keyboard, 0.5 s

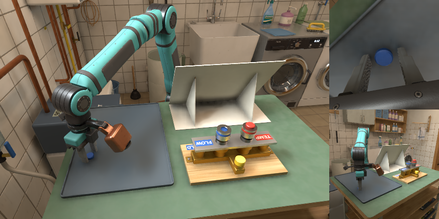R -263 538 492, 0 100 0, 32 0 95, 42. Base. Camera 1392, 0 58 82, 100 0 0

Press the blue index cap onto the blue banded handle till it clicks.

> d7 r8 x28
